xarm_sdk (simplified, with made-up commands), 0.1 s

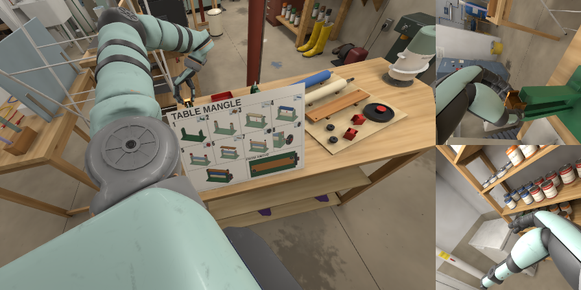R 455 -397 637, 97 -15 -18, -18 -97 -18, 81, tips 13 -10 103, 18 89 104, 3 90 105. L 287 600 172, -20 -43 -88, 90 -43 0, 25, tips 13 -20 104, 17 -57 106, 4 -57 105. Base. Head 54 49. Camera 110 66 587, 27 53 -80, 81 -58 -11
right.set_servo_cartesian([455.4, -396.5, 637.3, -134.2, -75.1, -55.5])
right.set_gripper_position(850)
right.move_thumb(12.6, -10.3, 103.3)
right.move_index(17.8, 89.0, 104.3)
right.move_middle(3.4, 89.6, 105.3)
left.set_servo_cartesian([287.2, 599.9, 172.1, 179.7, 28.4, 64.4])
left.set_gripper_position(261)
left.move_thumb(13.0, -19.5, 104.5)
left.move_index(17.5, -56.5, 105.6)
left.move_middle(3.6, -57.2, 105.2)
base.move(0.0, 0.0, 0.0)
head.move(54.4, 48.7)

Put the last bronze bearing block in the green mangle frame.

right.set_servo_cartesian([454.6, -397.1, 637.4, -134.3, -75.1, -55.5])
left.set_servo_cartesian([286.5, 599.4, 162.2, 179.6, 28.2, 64.3])
left.set_gripper_position(109)
left.move_thumb(14.0, -34.3, 100.6)
left.move_index(17.0, -45.6, 102.6)
left.move_middle(4.0, -52.3, 103.2)
head.move(54.3, 48.7)
